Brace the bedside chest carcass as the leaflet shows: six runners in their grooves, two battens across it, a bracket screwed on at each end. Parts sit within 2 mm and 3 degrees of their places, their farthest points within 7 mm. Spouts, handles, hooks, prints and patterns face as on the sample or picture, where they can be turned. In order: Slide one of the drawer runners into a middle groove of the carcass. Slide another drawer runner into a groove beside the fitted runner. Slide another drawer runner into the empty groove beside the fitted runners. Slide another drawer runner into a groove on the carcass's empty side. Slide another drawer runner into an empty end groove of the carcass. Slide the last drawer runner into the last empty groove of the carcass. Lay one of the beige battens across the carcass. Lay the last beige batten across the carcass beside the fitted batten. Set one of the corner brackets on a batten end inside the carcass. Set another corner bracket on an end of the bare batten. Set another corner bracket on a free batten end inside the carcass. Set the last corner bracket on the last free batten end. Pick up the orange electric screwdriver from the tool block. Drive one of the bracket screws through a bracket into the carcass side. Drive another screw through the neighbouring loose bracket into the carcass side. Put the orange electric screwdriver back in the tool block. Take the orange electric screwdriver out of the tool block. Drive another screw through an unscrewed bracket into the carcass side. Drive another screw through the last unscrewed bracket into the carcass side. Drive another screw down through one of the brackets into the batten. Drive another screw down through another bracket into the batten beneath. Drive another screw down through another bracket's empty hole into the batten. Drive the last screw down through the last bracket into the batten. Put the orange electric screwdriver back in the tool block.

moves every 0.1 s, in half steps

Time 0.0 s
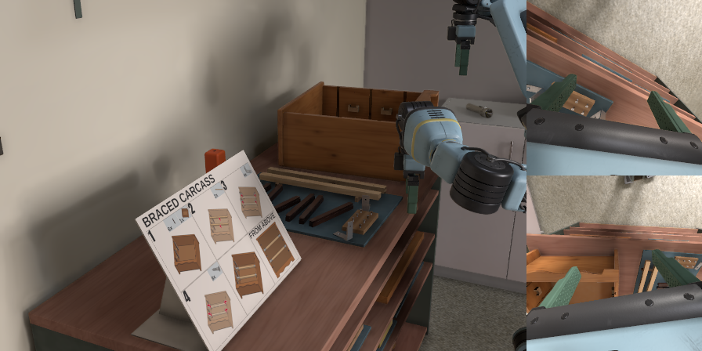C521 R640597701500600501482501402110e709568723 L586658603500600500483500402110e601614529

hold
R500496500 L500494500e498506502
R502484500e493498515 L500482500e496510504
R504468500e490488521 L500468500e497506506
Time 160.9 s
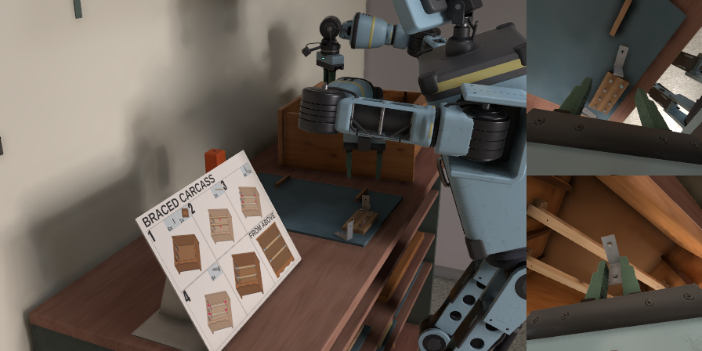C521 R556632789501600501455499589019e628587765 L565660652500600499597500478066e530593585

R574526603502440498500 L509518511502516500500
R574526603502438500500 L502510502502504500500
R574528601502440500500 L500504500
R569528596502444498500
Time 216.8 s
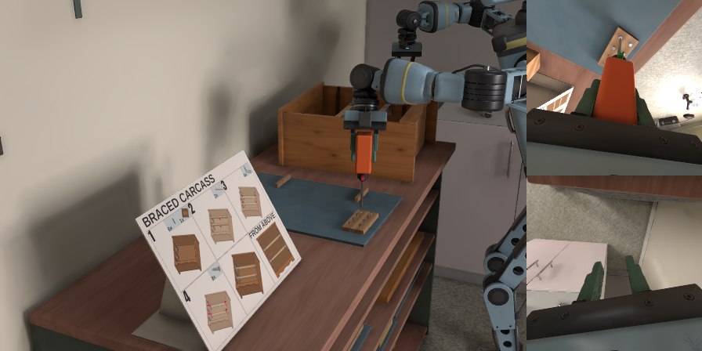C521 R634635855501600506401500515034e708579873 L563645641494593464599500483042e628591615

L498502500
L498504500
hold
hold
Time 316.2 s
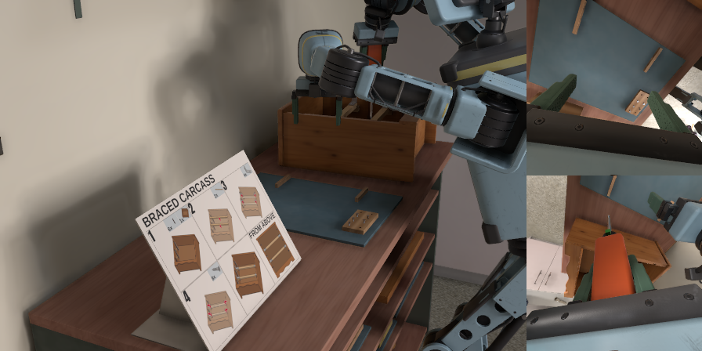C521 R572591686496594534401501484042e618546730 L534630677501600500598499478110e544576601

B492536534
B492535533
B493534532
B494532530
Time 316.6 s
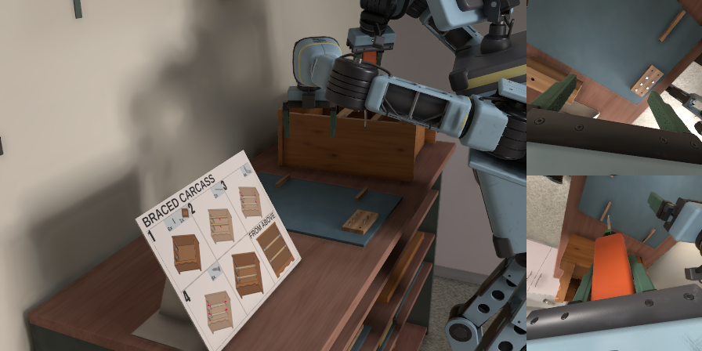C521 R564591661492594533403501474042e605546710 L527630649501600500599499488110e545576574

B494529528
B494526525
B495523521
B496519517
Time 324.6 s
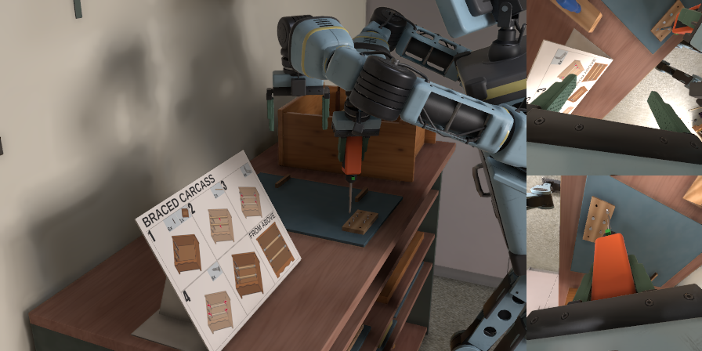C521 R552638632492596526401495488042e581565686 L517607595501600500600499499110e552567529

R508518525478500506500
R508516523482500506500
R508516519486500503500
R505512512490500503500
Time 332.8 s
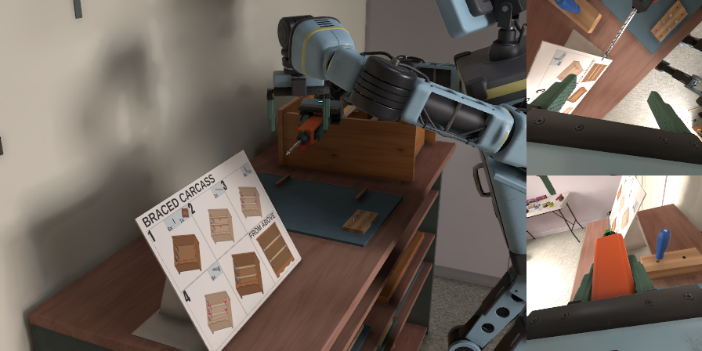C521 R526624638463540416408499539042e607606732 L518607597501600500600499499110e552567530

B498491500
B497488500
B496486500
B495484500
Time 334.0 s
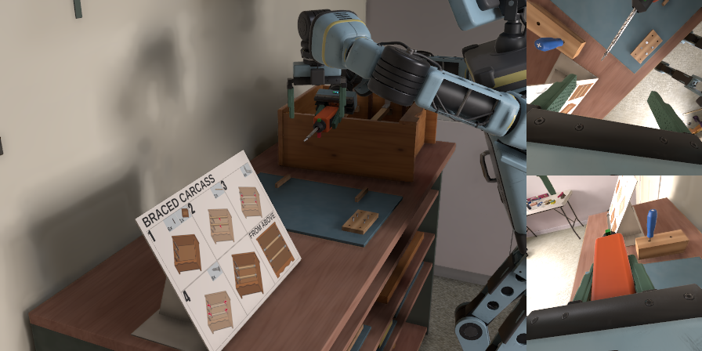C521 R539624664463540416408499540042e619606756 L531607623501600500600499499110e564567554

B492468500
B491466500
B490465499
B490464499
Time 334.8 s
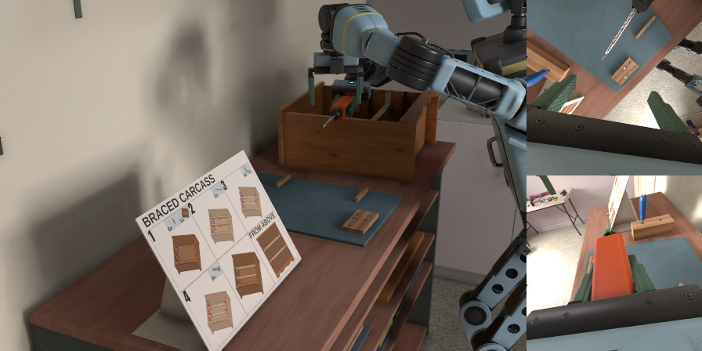C521 R554624694463540416408499540042e634606786 L545608652501600500600499499110e579567584

B490460499
B489460499
B489461499
B489461500
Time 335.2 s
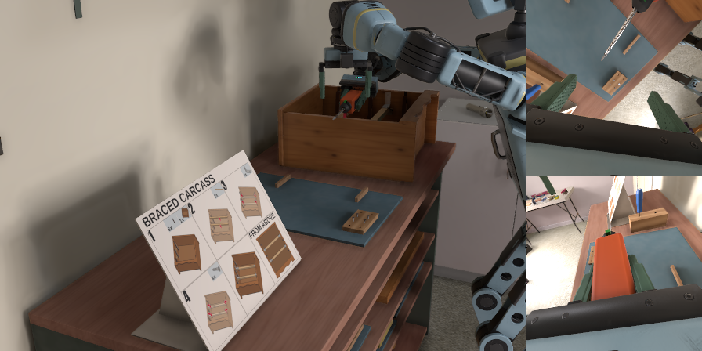C521 R563624710463540416408499540042e643606802 L554607669501600500600499498110e587567600

B490461500
B490461499
B490461499
B490462500
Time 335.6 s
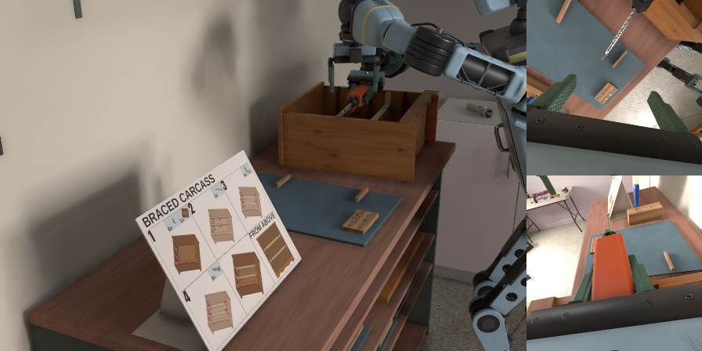C521 R571624727463540416408499540042e651606818 L561608685501600500600499498110e594567616

B490463500
B490464499
B490464499
B491466500
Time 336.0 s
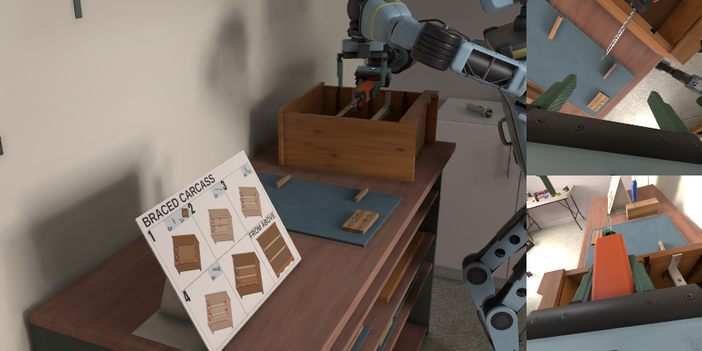C521 R578624742463540416409499540042e659606833 L569607700501600500600499498110e602567631

B491467500
L500500498 B491468499
B492470499
B493472500
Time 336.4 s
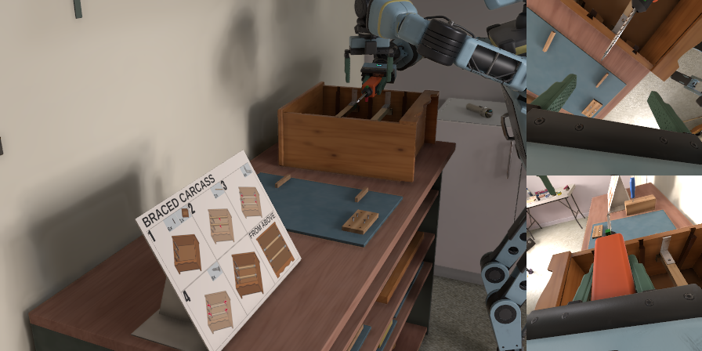C521 R585624755462540416409499540042e666606846 L576607713501600500600499498110e609567645

B493473500
B493475500
B493477500
B494479499
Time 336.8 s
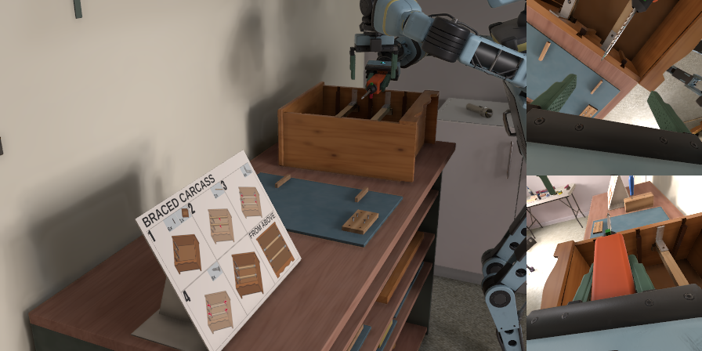C521 R590624765462540416409499540042e671606857 L581607723501600500600499498110e614567655

B495481499
B496483500
B496485500
B496487500
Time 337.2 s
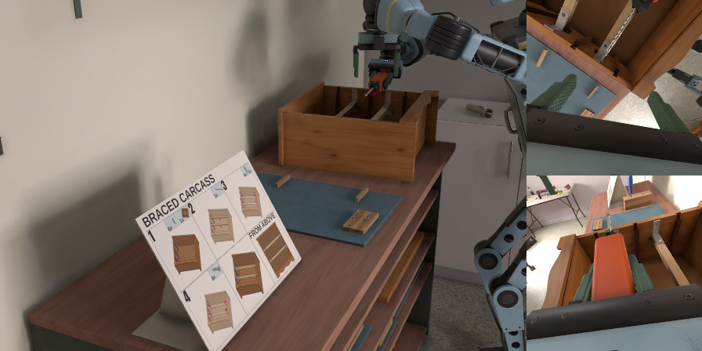C521 R594625771462540416409499541042e675606864 L584607730501600500600499498110e618567662

B497489500
B498492500
B499494500
B499496500
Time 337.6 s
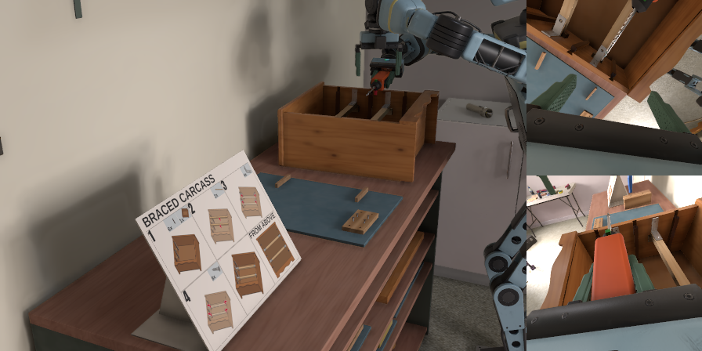C521 R595624775462540416409499541042e677606867 L586607733501600500600499498110e619567666

hold
hold
hold
hold
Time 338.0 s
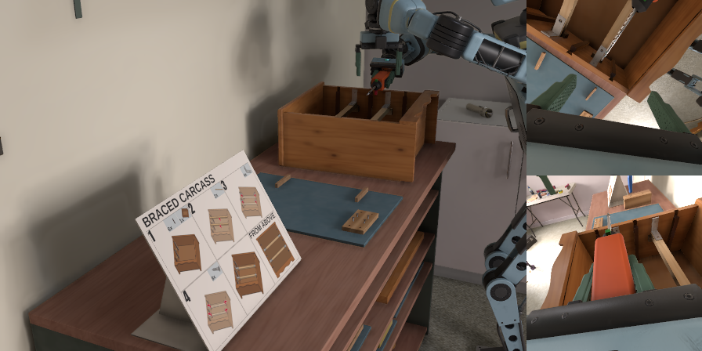C521 R595624774462540416409499541042e677606868 L586607733501600500600499498110e620567666

hold
hold
hold
hold
R498514502 L490508497500504500500
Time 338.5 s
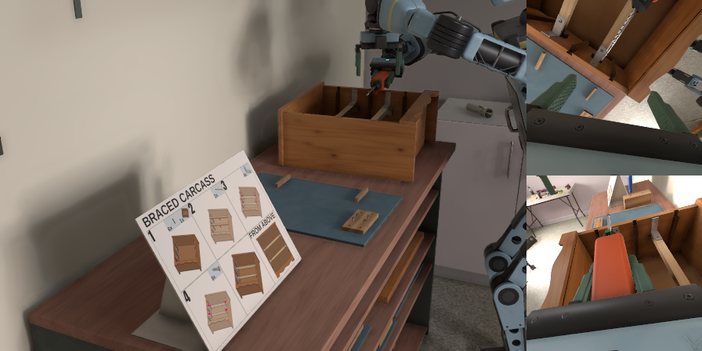C521 R595624775462540416409499541042e677606868 L586607733501600500600499498110e620567666

R499532506 L473520493500508500500
R494552505 L451538487500516500500
R490562501 L432554482500524502500
R489566493 L416568478500528502500
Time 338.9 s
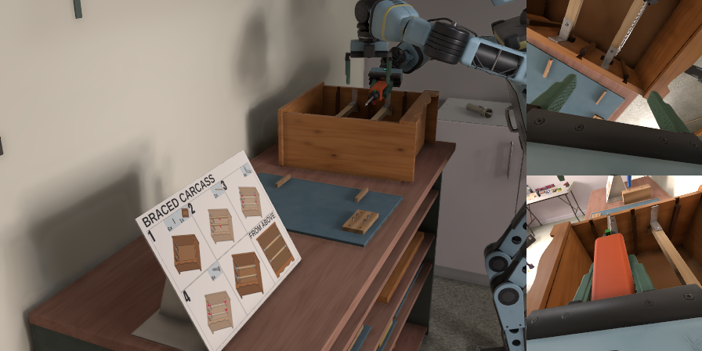C521 R594635775462540416409499541042e677612867 L576615731501600500599499486110e618573667

R489556487 L407574475500532502500
R491538487 L414578478500530502500
R495518488 L428576483500524502500
R497506494 L451572491500518502500
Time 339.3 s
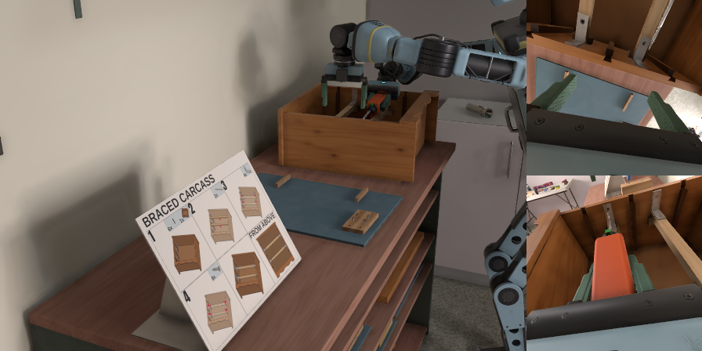C521 R592644772462540416409499540042e675617864 L558632726501600500594499465110e614583674

L472564499500512502500
L488550501
R502498500 L498532504
L502516504
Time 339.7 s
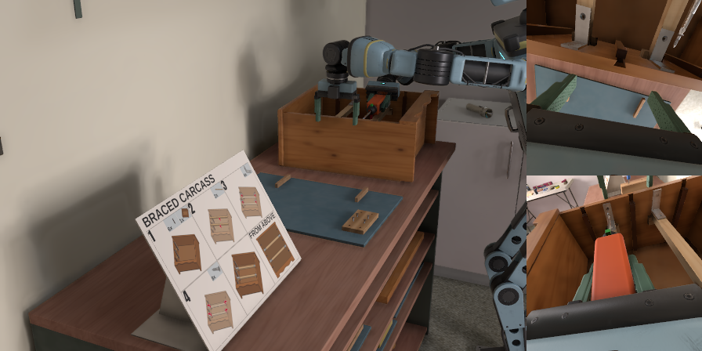C521 R592644772462540416409499540042e675617864 L554644725500600500592500460110e614590677

L502506502
hold
hold
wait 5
L500502502
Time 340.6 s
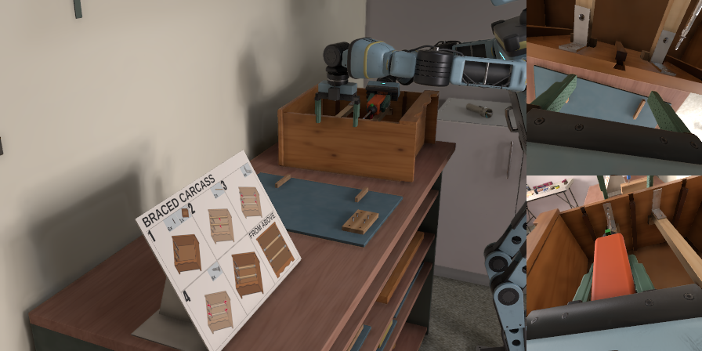C521 R592644772462540416409499540042e675617864 L554644726500600500592500460110e613590677

L500506504
L503510510
L505512512
L505510514
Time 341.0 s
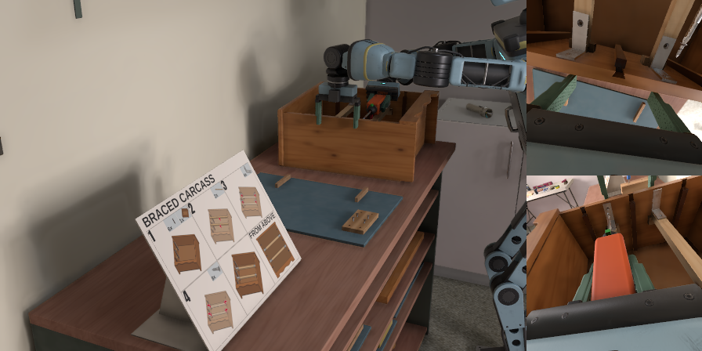C521 R592644772462540416409499540042e675617864 L555647728500600500592500460110e613591678

R500498500 L503508512
L503504508
L503502506
R500498500
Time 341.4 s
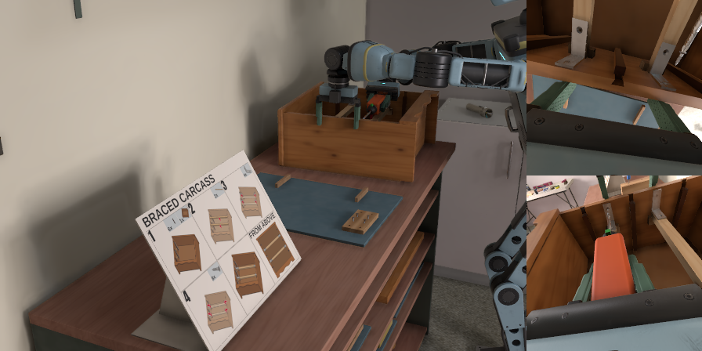C521 R592644772462540416409499540042e675617864 L555648729500600500592500460110e613591679

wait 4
L502500504
hold
L502498504500500500500
hold
hold
R500498496
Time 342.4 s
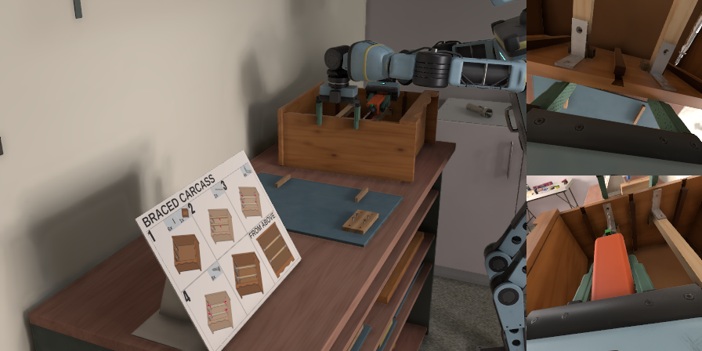C521 R592644772462540416409499540042e675617864 L555648729500600500592500460110e613591679

R497496492
R493496487
R490498483
R492500481
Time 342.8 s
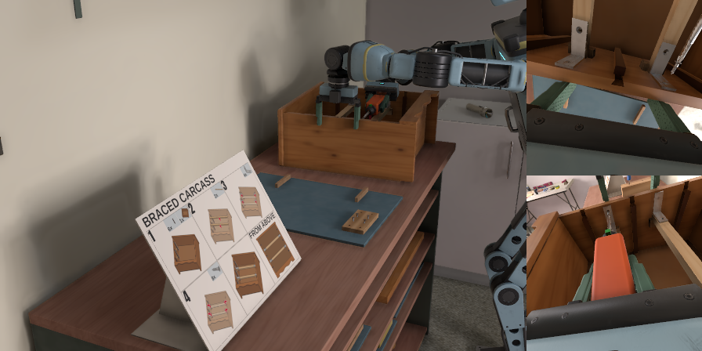C521 R590644769463540416409499540042e672617862 L555648729500600500592500460110e613591679

R495498484
R495498492
R498498498
hold
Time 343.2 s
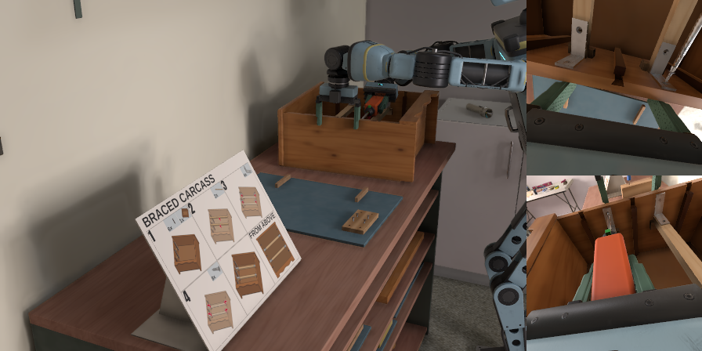C521 R589644767462540416409499541042e671617861 L555648729500600500592500460110e613591679

R502498500
hold
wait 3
R500500498
R500500496
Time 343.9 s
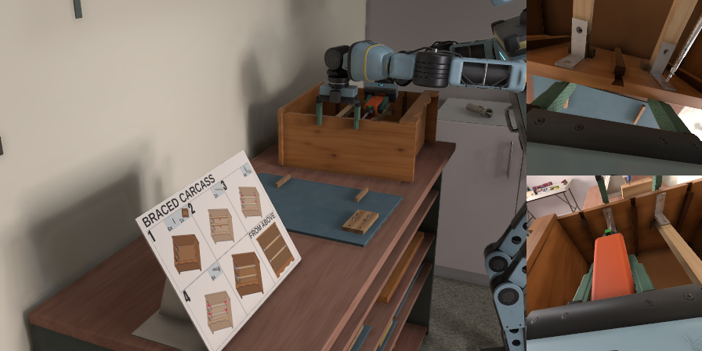C521 R589644766462540416409499540042e670617860 L555648729500600500592500460110e613591679

R500502496
R500500496
R499500494
hold
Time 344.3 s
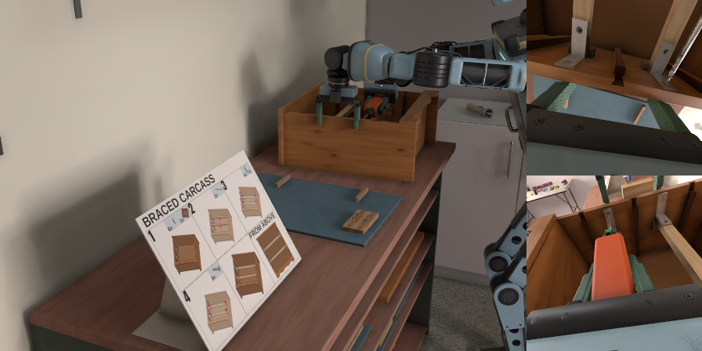C521 R589645765462540416409499540042e670617860 L555648729500600500592500460110e613591679

R500500498
hold
R500498500
hold
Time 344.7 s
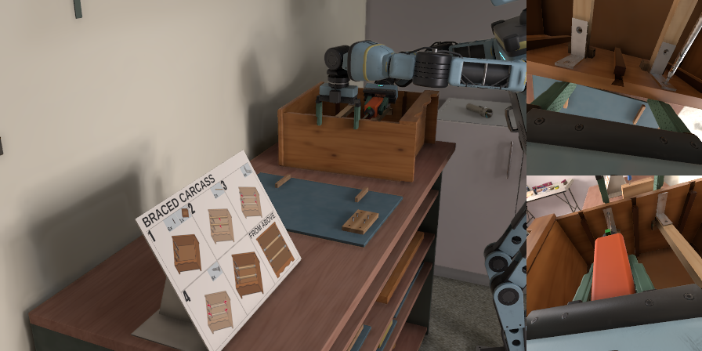C521 R589645765462540416409499540042e669617860 L555648729500600500592500460110e613591679

hold
hold
R500500498
R500500496
